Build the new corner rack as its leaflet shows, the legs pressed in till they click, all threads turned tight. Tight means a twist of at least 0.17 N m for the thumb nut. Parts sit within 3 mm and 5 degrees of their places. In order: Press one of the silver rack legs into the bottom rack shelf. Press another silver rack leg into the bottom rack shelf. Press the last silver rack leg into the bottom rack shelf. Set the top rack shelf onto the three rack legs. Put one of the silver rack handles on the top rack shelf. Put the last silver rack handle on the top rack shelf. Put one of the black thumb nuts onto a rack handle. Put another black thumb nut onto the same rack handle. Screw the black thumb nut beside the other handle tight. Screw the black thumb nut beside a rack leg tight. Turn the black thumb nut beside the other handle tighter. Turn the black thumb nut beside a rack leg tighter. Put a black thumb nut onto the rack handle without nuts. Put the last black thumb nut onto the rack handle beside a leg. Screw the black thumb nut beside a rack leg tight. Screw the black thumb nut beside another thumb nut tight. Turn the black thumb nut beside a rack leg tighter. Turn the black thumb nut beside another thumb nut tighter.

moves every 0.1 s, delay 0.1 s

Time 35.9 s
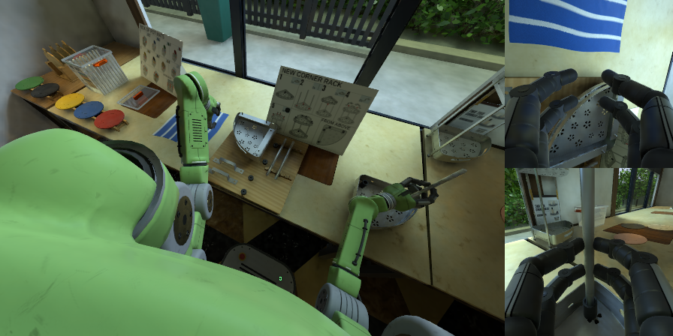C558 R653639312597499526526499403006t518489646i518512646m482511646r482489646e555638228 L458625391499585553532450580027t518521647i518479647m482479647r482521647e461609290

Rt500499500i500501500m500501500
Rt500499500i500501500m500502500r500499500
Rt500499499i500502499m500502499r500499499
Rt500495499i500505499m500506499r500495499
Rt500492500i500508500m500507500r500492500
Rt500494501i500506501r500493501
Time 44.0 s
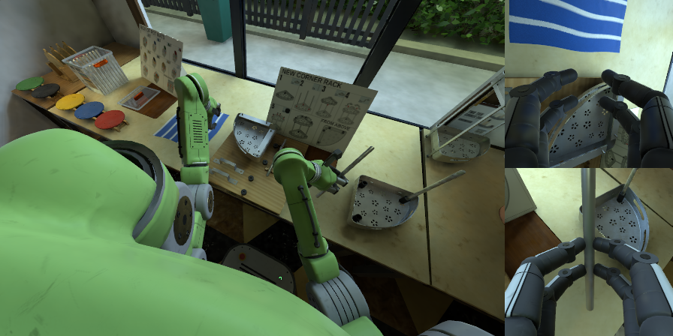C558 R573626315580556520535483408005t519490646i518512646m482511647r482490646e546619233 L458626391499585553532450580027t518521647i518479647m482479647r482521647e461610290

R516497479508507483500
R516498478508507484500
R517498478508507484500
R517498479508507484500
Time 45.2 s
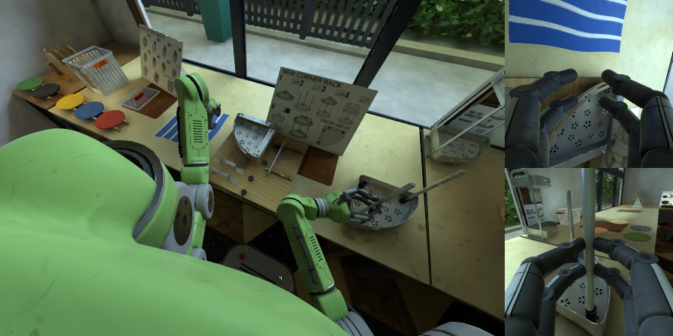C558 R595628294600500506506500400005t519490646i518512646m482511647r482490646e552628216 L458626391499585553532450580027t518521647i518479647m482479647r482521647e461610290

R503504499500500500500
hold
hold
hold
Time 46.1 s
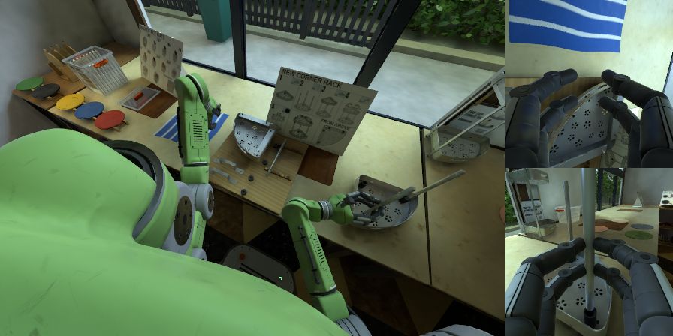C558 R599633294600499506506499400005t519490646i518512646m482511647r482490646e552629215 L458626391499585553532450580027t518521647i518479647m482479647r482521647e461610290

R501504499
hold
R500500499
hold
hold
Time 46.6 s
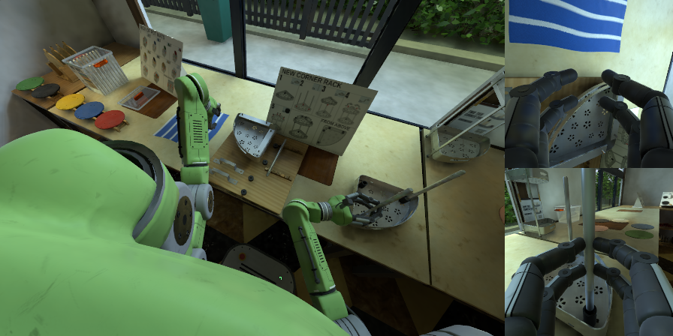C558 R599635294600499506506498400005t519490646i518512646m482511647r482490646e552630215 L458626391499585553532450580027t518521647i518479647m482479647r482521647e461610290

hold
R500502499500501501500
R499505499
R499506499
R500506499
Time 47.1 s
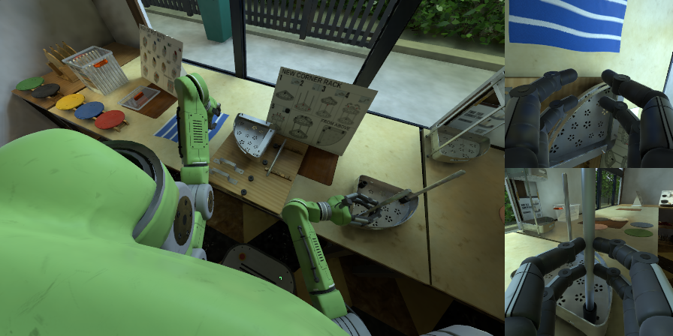C558 R599637294600500505505498400005t519490646i518512646m482511647r482490646e552630216 L458626391499585553532450580027t518521647i518479647m482479647r482521647e461610290

R501507499
R500509499
R500511499
R500513499
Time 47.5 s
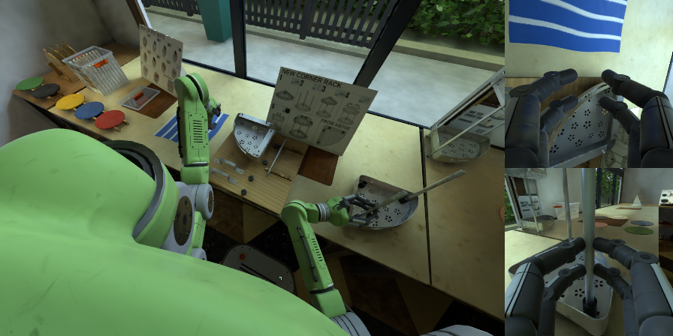C558 R599641294600500505505498400005t519490646i518512646m482511647r482490646e552631216 L458626391499585553532450580027t518521647i518479647m482479647r482521647e461610290

R500512499
R500509499
R500512498
R501515498m500458470r500539473
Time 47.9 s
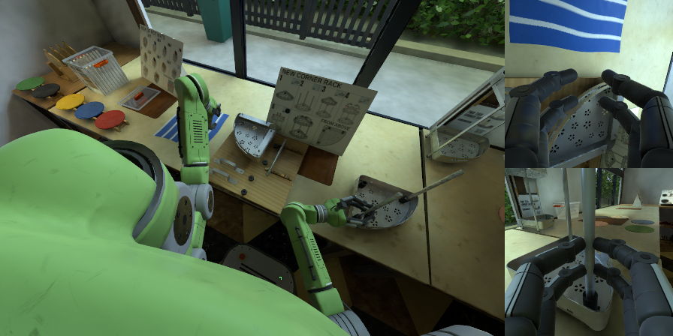C558 R599643295600498505505499400005t519490646i518512646m482512647r482490646e552632218 L458626391499585553532450580027t518521647i518479647m482479647r482521647e462610291

hold
hold
R502509498
R502504498
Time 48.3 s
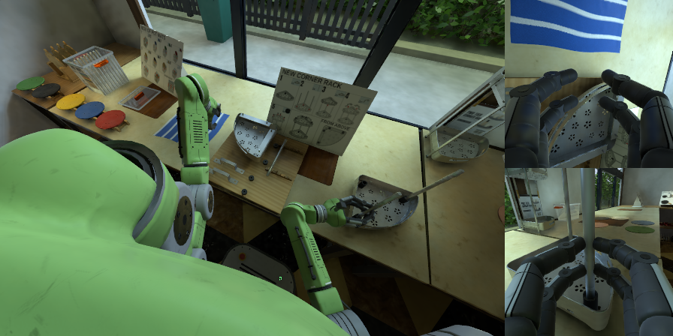C558 R600643295600498505505499400005t519490646i518512646m482512647r482490646e552632218 L458626391499585553532450580027t518521647i518479647m482479647r482521647e462610291

R501499498
R501495499
R501494499
hold
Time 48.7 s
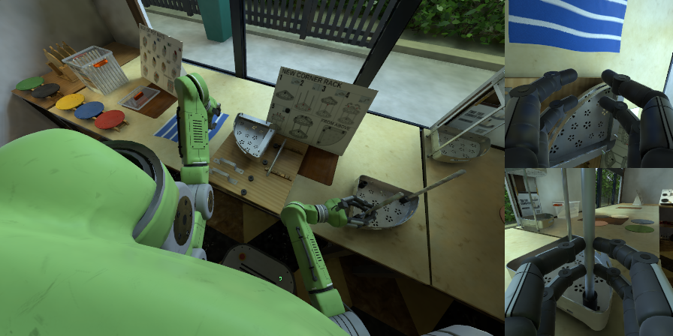C558 R599642294600500505505498400005t519490646i518512646m482512647r482490646e551631216 L458625391499585553532450580027t518521647i518479647m482479647r482521647e461610290

hold
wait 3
R499499499
hold
hold
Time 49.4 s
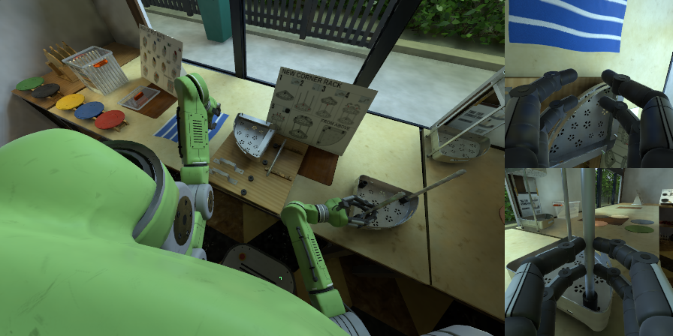C558 R599641294600500505505498400005t519490646i518512646m482512647r482490646e551631216 L458625391499585553532450580027t518521647i518479647m482479647r482521647e461610290

hold
R500502499t500515492i500478489m500476488r500522489
R500505499t500499500i500499500m500499500r500501500
Ri500501500m500501500r500499500
Rt500499500i500501500m500501500r500499500
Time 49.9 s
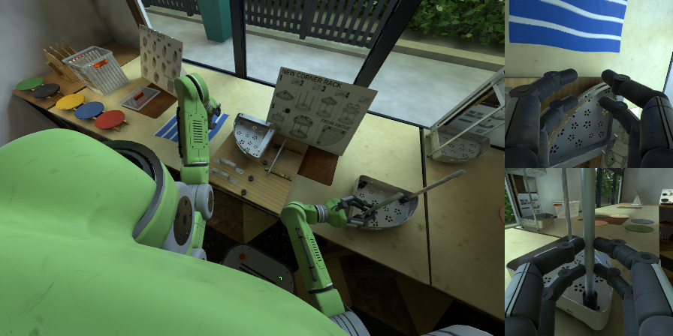C558 R599643294600500505505498400009t519488646i518514646m482513647r482488646e552631216 L458626391499585553532450580027t518521647i518479647m482479647r482521647e461610290

Rt500499499i500501499m500501499r500499499
R500500499t500498499i500502499m500502499r500498499
Rt500491500i500508500m500508499r500492500
Rt500492501i500509501
Ri500505501m500505500
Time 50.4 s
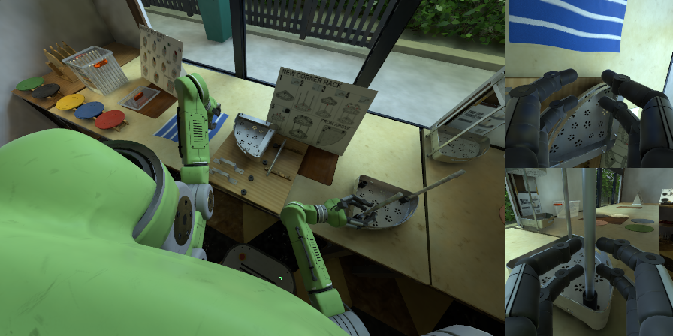C558 R599643294600500505505498400023t519481646i518520646m482520646r482482646e551631216 L458626391499585553532450580027t518521647i518479647m482479647r482521647e461610290

R496499499
R485497498i500499500
R475494499
R470492501499499502500
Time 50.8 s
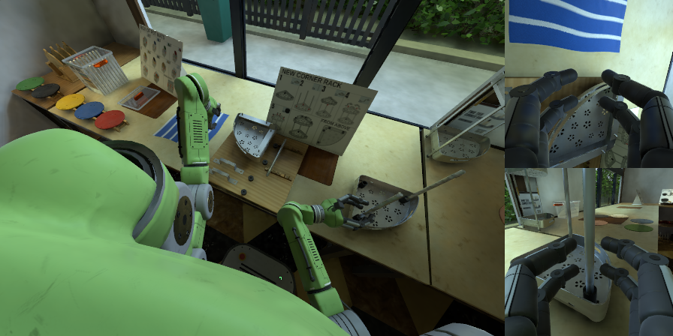C558 R593641294600500505505498400026t519479647i518521647m482521647r482479646e552631218 L458626391499585553532450580027t518521647i518479647m482479647r482521647e461610290

R469491506497498505500
R471489514494496511500
R473487522492494517500
R475486527490492521500
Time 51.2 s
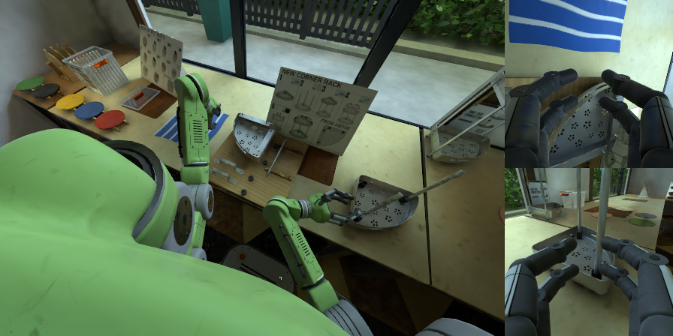C558 R580638300598516511512492401026t519479647i518521647m482521647r482479646e550628223 L458626391499585553532450580027t518521647i518479647m482479647r482521647e461610290

R476486530489491522500
R478487530489491522500
R478488530489491522500
R478491529490490523500
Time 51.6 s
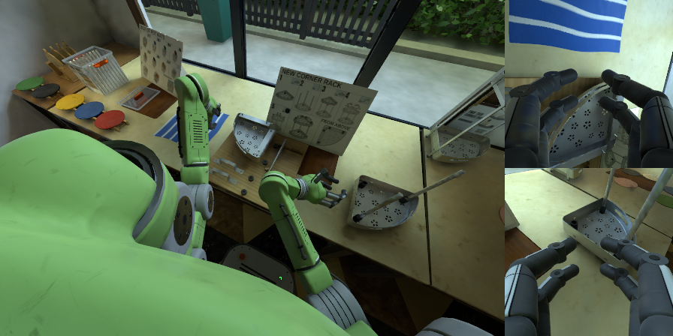C558 R570633314586548517529482406026t519479647i518521647m482521647r482479646e545622234 L458626391499585553532450580027t518521647i518479647m482479647r482521647e461610290

R477494529491489523500t500501500i500498500m500499500r500501500
R478496528492488522500t500505498i500492498m500492498r500507498
R478499528492488522500t500501500i500499500m500499500r500501500
R478503527493487522500
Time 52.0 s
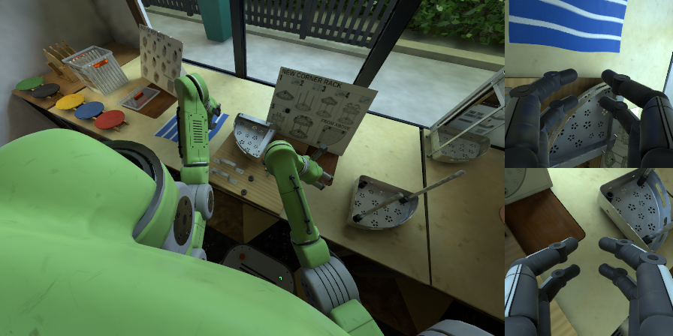C558 R559633327562576521550482415019t519482646i518517646m482517646r482483645e542615247 L458626391499585553532450580027t518521647i518479647m482479647r482521647e461610290

R479507527494486522500i500503501m500502501
R479511527496486522500
R479514526496486522500
R479516526497485522500
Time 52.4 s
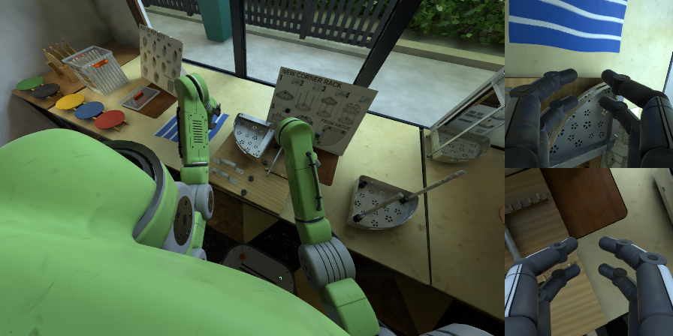C558 R549638339531592523570494429023t519480647i518520647m482519647r482481646e543613257 L458626391499585553532450580027t518521647i518479647m482479647r482521647e461610290

R479518526497485523500
R479519526497485523500
R479519525498485522500
R481518524498486521500
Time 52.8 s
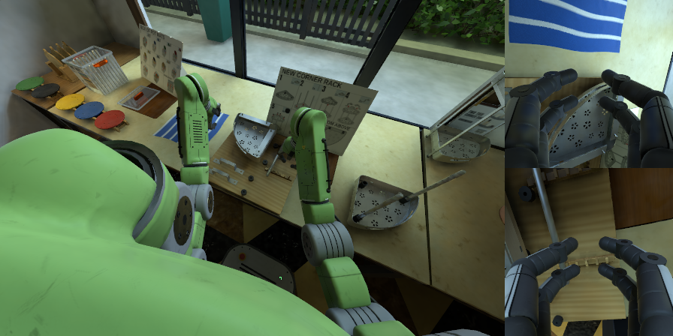C558 R538646351494598520583516446023t519480647i518520647m482519647r482481646e547615268 L458626390499585553532450580027t518521647i518479647m482479647r482521647e461610290

R483516521498488519500
R487512516499491515500
R492508510500494510500
R497504503
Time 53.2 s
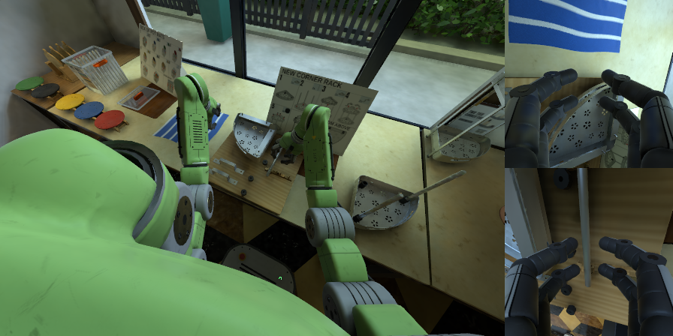C558 R531650359471595515585532458023t519480647i518520647m482519647r482481646e550614275 L458626390499585553532450580027t518521647i518479647m482479647r482521647e461610289

R500502499
hold
hold
hold
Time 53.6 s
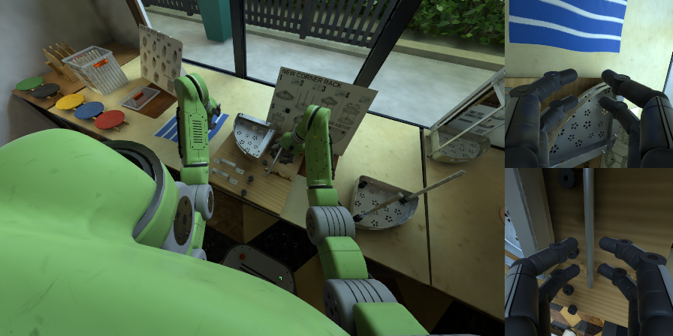C558 R531651359470594515584534458023t519480647i518520647m482519647r482481646e550614275 L458626390499585553532450580027t518521647i518479647m482479647r482521647e461610289

hold
R501500499
R501500498
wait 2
R498507500500500501500
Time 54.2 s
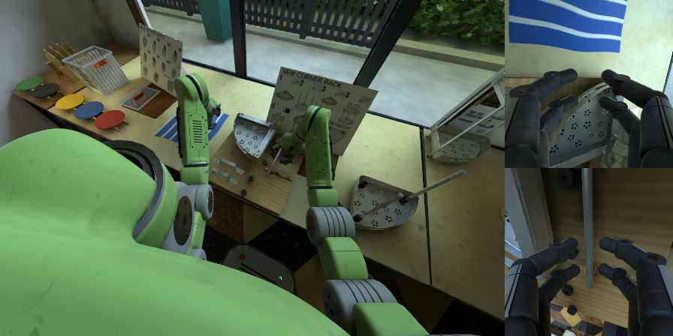C558 R531651359470594515584534458023t519480647i518520647m482519647r482481646e550614275 L458626390499585553532450580027t518521647i518479647m482479647r482521647e461610289

R496514501
R495516501
R495515501t500503500i500497500m500497500r500502500
R496513501t500505500i500495500m500495500r500504500
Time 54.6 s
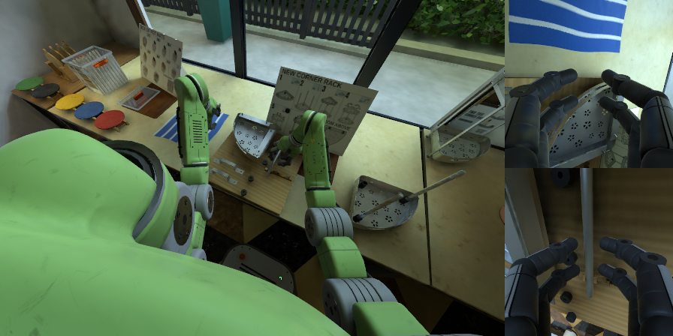C558 R529658360469594515584534458022t519481647i518519647m482519647r482481646e550616275 L458626390499585553532450580027t518521647i518479647m482479647r482521647e461610289

R497511501t500505500i500495500m500495500
R498507500t500505500i500495500m500495500r500504500
Rt500505500i500495500m500495500r500504500
Rt500505500i500495500m500495500r500504500
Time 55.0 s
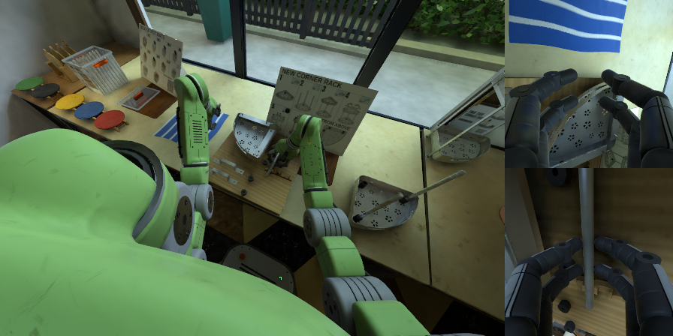C558 R528661360469594515584534458011t519487647i518514647m482513647r482485646e549617275 L458626390499585553532450580027t518521647i518479647m482479647r482521647e461610289

Rt500499500i500495500m500499500r500504501
Rt500502499i500498499m500498499r500500501
Rt500513494i500483492m500482492r500516493
R502494498t500525487i500468481m500467481r500531481
